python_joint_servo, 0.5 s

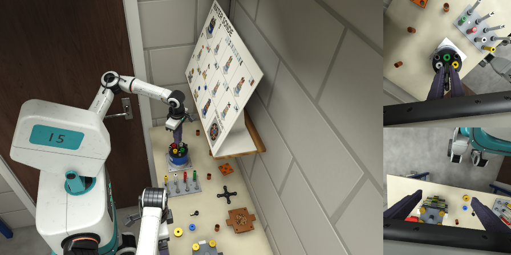R joints 139 52 -100 124 -49 97 -108, 295 -195 262, 0 0 -100, 0 100 0, 128. L joints 128 52 -122 97 -68 87 -5, 466 310 166, 0 0 -100, -67 -74 0, 13. Torso joints 342. Base. Camera 280 -642 1254, 18 67 -72, 97 -25 1
right.servo_j([2.426, 0.901, -1.752, 2.162, -0.860, 1.694, -1.885])
right.gripper.move(0.128)
left.servo_j([2.230, 0.916, -2.128, 1.688, -1.194, 1.524, -0.079])
left.gripper.move(0.013)
torso.move(0.342)
base.move(0.000, 0.000, 0.000)

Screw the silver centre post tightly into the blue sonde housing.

right.servo_j([2.426, 0.903, -1.752, 2.162, -0.860, 1.695, -1.886])
left.servo_j([2.195, 0.928, -2.075, 1.692, -1.217, 1.547, -0.752])
left.gripper.move(0.000)
